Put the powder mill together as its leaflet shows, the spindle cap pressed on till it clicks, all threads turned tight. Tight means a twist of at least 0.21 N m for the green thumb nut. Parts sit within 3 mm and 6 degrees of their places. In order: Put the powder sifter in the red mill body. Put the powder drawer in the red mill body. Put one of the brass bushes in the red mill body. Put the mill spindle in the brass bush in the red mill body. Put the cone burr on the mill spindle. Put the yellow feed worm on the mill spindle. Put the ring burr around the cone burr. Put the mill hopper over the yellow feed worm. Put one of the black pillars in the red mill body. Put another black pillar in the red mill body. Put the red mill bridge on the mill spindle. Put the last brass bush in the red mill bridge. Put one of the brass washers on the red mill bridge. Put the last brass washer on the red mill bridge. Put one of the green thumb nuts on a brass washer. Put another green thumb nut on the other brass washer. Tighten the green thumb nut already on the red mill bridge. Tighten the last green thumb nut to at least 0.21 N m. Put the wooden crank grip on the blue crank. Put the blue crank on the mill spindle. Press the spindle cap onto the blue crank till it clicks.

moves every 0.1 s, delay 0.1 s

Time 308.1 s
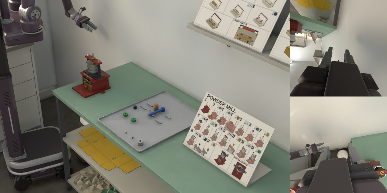C531 R416733952552574542563500422060e341659884 L411822999577538449555500584040e347735999

hold
R500501499 L500500499
R499503499e501504501 L500503499e500504500
R499507498e500508500 L499507499e500508500
R499510498e500512500 L499510499e500512500
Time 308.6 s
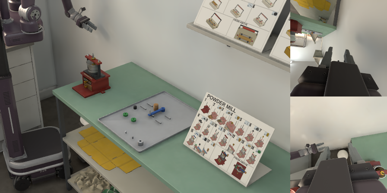C531 R416734952552574542563500422060e341660884 L411822999577538449555500584040e347736999

R499514499e500516500 L499513499e500515500
R499517499e500519500 L499517499e500518500
R499521499e501521501 L500520499e500522500
R499523499e501521501 L500523499e500524500
R499526498e502522502 L499526498e500528500
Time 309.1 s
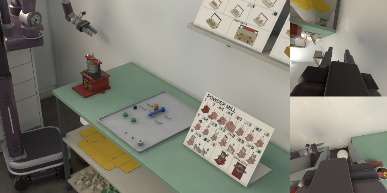C531 R416744952552574542563500422060e341671884 L411832999577538449555500584040e347748999

R499524498e502522502 L499524499e500525500
R499521499e501521501 L499521499e500522500
R499519499e501521501 L499519499e500520500
R499520499e501521500 L500519499e500521500
R499520498e501521501 L500519499e500521500
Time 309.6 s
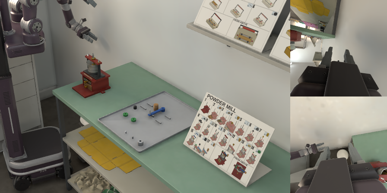C531 R416756952552574542563500422060e342682884 L410845999577538449555500584040e347760999

R499519498e500521500 L500519499e500520500
R499520499e500522500 L499520499e500521500
R499522499e501523501 L499521499e500523500
R499520499e501522501 L499520499e500521500
R499521499e501522501 L500521499e500522500
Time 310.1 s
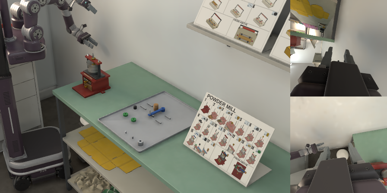C531 R416767952552574542563500422060e341691884 L410855999577538449555500584040e347769999

R500520499e501522501 L500520499e500522500
R499522498e501522501 L499521499e500522500
R499521498e500522500 L499521499e500522500
R499520499e500522500 L499520499e500521500
R499520499e501522501 L500520499e500522500
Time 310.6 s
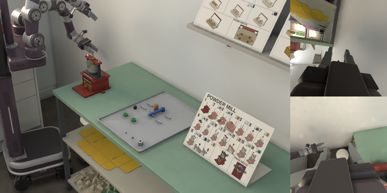C531 R416778951552574542563500422060e341703884 L410867999577538449555500584040e347781999

R499521499e501521501 L500520499e500522500
R500519499e501520501 L500519499e500520500
R500519499e500520500 L499518500e500519500
R499520499e500521500 L499520499e500521500
R499521499e500521500 L500521499e500522500
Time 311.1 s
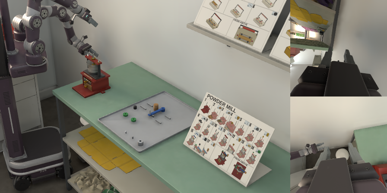C531 R416791952552574542563500422060e342716884 L410879999577538449555500584040e347794999

R499520499e500521500 L500520499e500521500
R499520498e500521500 L499519500e500520500
R499520499e500521500 L499519499e500521500
R499521499e501521501 L500521499e500522500
R499520499e501521501 L500520499e500522500
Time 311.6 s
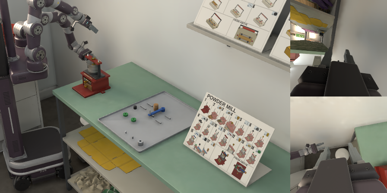C531 R416802952552574542563500422060e342728884 L410890999577538449555500584040e347805999

R500518499e500520500 L500518499e500520500
R500519499e500521500 L499518499e500520500
R499521499e501522501 L499521499e500522500
R499521499e500521500 L499521500e500522500
R499520499e500521500 L500520500e500522500
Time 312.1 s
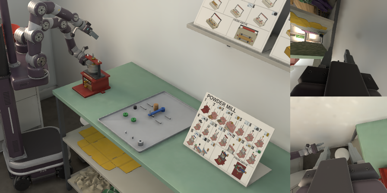C531 R416812952552574542563500422060e342736884 L410900999577538449555500584040e347814999

R499519499e500521500 L500518499e500520500
R499517499e499521499 L500516499e501518500
R500513499e499519499 L500513499e500514500
R500509498e499514499 L499510499e500511500
R499505499e500507500 L499505499
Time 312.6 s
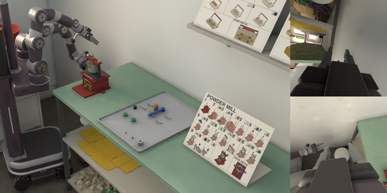C531 R416822952552574542563500422060e341749884 L411911999577538449555500584040e347825999

R499502499
hold
hold
R499501499 L500501499
R499504499e501505501 L500504499e500506500
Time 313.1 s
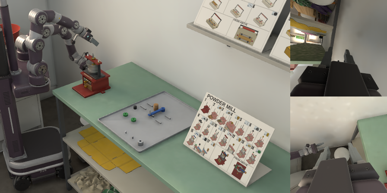C531 R416823951552574542563500422060e341749884 L410911999577538449555500584040e347825999

R500508499e500510500 L500508500e500510500
R500513499e500515500 L499513500e500514500
R499517499e500518500 L499517499e500518500
R499521499e501520501 L500521499e500522500
R500524499e502521502 L500524499e500526500
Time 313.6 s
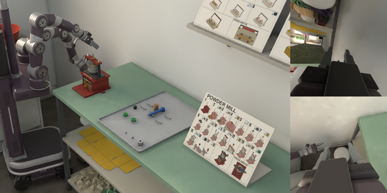C531 R416831951552574542563500422060e341757884 L410920999577538449555500584040e347834999

R500526499e502522502 L500525499e500527500
R499524499e501522501 L499523500e500525500
R499522499e500522501 L499521500e500523500
R499520499e500521500 L500520500e500521500
R499521499e501521501 L500521499e501522500
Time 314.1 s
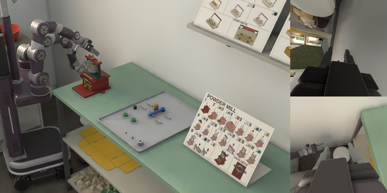C531 R416843951552574542563500422060e342766884 L410931999577538449555500584040e347844999

R499520499e500521500 L500520499e501521500
R499520499e500521500 L500519499e500521500
R500519499e500521500 L499519499e500521500
R500519499e500521500 L499519499e500520500
R499520499e500521500 L500520500e500521500
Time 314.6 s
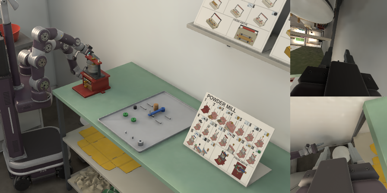C531 R416855951552574542563500422060e342780884 L410944999577538449555500584040e347858999

R499520499e500521500 L500520500e500521500
R499521499e501521501 L500520499e500522500
R500519499e501520501 L499519499e500520500
R500520499e501520501 L499520500e500521500
R499519500e500520500 L500518500e500520500
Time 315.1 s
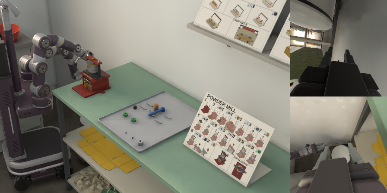C531 R416866951552574542563500422060e342791884 L410955999577538449555500584040e347869999

R499519500e500521500 L500519499e500520500
R500520499e500521500 L500520499e500521500
R500520499e500521500 L500520500e500521500
R499521499e500521500 L500521500e500522500
R499519499e500521500 L499519499e500521500
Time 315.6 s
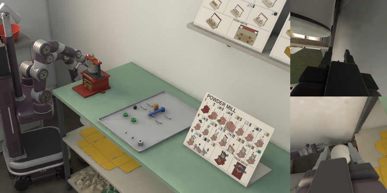C531 R416878951552574542563500422060e342802884 L411966999577538449555500584040e347880999

R499519499e500521500 L499519499e500520500
R500519499e500521500 L500519500e500521500
R500518499e500521500 L500517500e500519500
R500513499e499519499 L500512499e500514500
R499508499e499513499 L500508499
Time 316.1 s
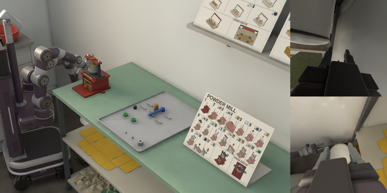C531 R416887951552574542563501422060e341813884 L410976999577538449555500584040e347889999

R499503500e500505500 L500503500
hold
hold
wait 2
R500503499e500504500 L500503499e500504500
R500508499e500508500 L499508499e500509500
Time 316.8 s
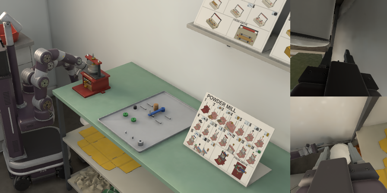C531 R416888952552574542563500422060e341814884 L410977999577538449555500584040e347890999

R500512499e500513500 L499512500e500513500
R499516499e500517500 L500516500e500517500
R499520499e500520501 L500520500e500522500
R499524500e502521502 L500524499e500525500
R500525500e502521502 L500524500e500526500
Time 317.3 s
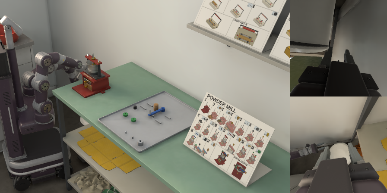C531 R416896951552574542563500422060e341822884 L410984999577538449555500584040e347898999

R500524499e502522501 L500524500e500525500
R499521499e500521500 L500520500e500522500
R499520499e500521500 L500520499e500521500
R499519499e500521500 L500519499e500520500
R500520499e500521500 L499519500e500520500
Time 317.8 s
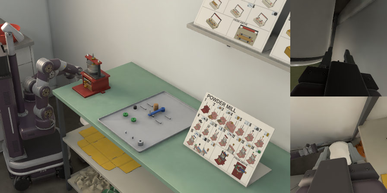C531 R416908951552574542563500422060e342833884 L411997999577538449555500584040e347911999

R500519500e500521500 L499518500e500520500
R500521500e501522501 L500520500e500522500
R499521499e501521501 L500521500e500523500
R499521499e500520500 L500521499e500522500
R500519499e500521500 L500519499e500520500
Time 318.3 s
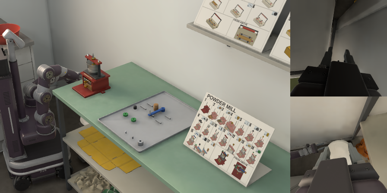C531 R416921951552574542563500422060e342846884 L410999999577538449555500584040e347924999

R500520499e500522500 L500520500e500521500
R500521500e500522500 L500521500e500522500
R499520500e500521500 L500519500e500521500
R499520499e500521500 L500519500e500520500
R499520499e500521500 L500520500e500521500
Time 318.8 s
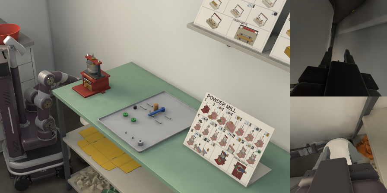C531 R416932951552574542563500422060e341858884 L410999999577538449555500584040e347935999

R500520500e500521500 L499520500e500521500
R500520500e501522500 L499520500e500522500
R500520499e500522500 L500520500e500521500
R500521499e500521500 L500520499e500522500
R499521499e501521501 L500521499e500522500
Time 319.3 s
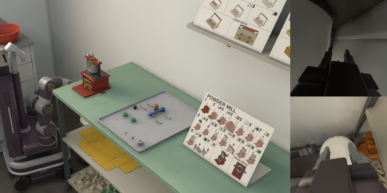C531 R416942951552574542563500422060e341867884 L410999999577538449555500584040e347944999

R499520500e500520500 L500520500e500521500
R500517500e500520500 L500517500e500518500
R500514500e499520499 L500514500e500515500
R500509499e498515498 L500509500e500511500
R499505499e499508499 L500505500
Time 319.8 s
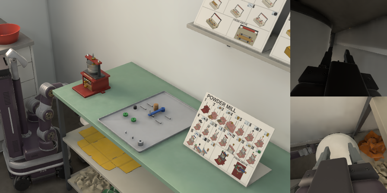C531 R416952951552574542563500422060e341878884 L410999999577538449555500584040e347955999

L500501500
R500500500
hold
hold
hold
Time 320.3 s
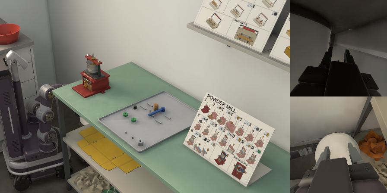C531 R416954951552574542563500422060e341880884 L410999999577538449555500584040e347956999

L504504498500500500510
L508509497500501500500
L512514496
L514516495500502499500
L516519495
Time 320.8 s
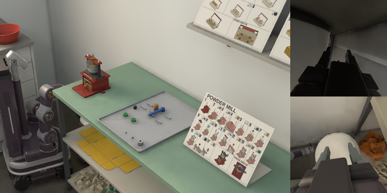C531 R416954951552574542563500422060e341880884 L414999999576538448556500583050e349960999

L517521495500502500500
L517520494
L515518495500501499500
L513515496
L510512498501500500500
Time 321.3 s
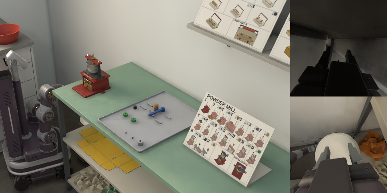C531 R416954951552574542563500422060e341880884 L423999999575537445560500580050e352975999

L506506499501500500500
hold
hold
hold
hold
hold
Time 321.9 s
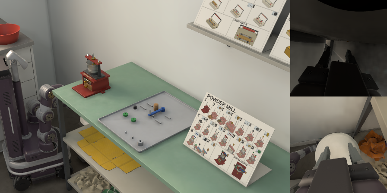C531 R416954951552574542563500422060e341880884 L425999999575537445560500580050e352980999

hold
L501499501
hold
L501499500
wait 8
L500500499
L501502498
